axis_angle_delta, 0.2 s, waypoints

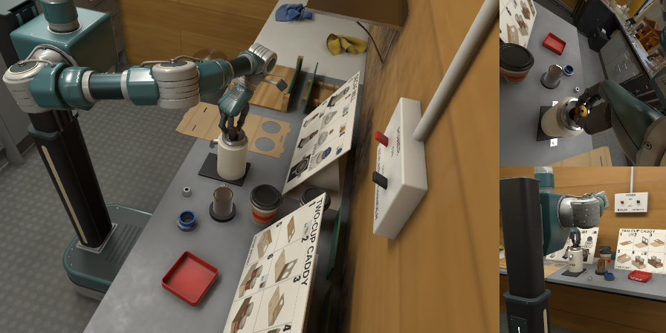R 489 78 189, 0 0 -100, -50 -87 0, 13, tips 17 32 124, 25 59 125, 3 60 125, -10 42 56, -22 42 51. Base. Camera 690 -745 912, -12 68 -72, 96 25 8

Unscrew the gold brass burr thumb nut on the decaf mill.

position: -0.1 0.0 0.1; rotation: -0.01 0.01 1.00 27.9; gripper: 0.0; thumb: 0.1 2.9 -1.3; index: -0.4 -1.5 -0.6; middle: 0.2 -1.6 -0.8; ring: 0.0 0.0 0.0; little: 0.0 0.0 0.0
base: 0.0 0.0 0.0
